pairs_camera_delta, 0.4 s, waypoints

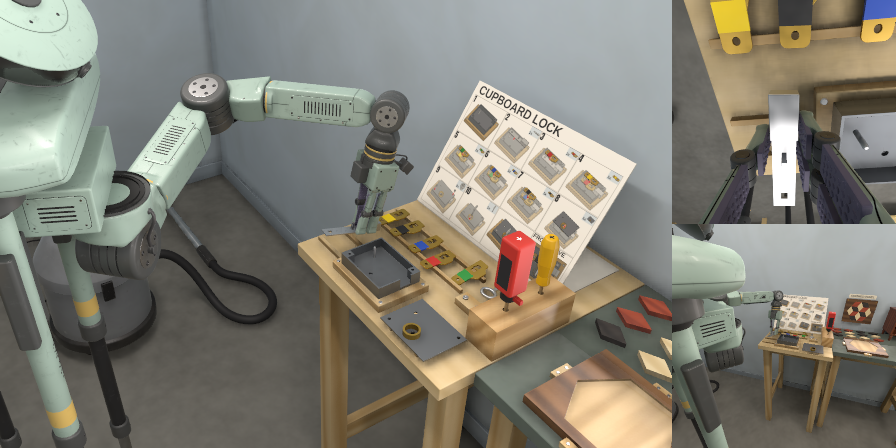R 56 -5 1516, -20 86 48, 46 51 -73, 23. Base. Camera 932, 0 -82 -58

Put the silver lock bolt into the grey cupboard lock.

position x=+23 y=+14 z=-53 rotation rx=+0.3 ry=+30.8 rz=+10.9 grip=-11 | base forward=+0 left=+0 turn_left=+0.0
